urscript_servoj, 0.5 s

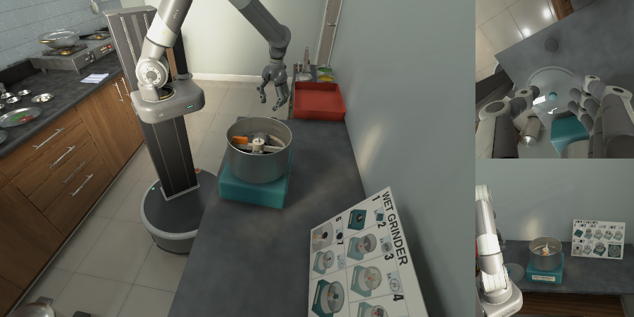R joints -70 27 -3 107 -15 58 30, 250 468 177, -1 -6 -100, 93 38 -3, 56, tips 0 -41 176, 30 38 178, 0 38 178, -30 38 178. Torso joints 745. Base. Camera 1068 -176 727, -66 36 -66, 50 86 -3
servoj([-1.2294, 0.4729, -0.0468, 1.8665, -0.2555, 1.0085, 0.5199])
rq_move(162)
set_thumb([0.000, -0.041, 0.176])
set_index([0.030, 0.038, 0.178])
set_middle([0.000, 0.038, 0.178])
set_ring([-0.030, 0.038, 0.178])
set_torso([0.745])
set_base([0.000, 0.000, 0.0000])

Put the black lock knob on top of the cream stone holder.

servoj([-1.2761, 0.6610, 0.0325, 1.7953, -0.2393, 0.8026, 0.4927])
set_ring([-0.030, 0.039, 0.178])
set_base([0.000, 0.000, -0.0003])
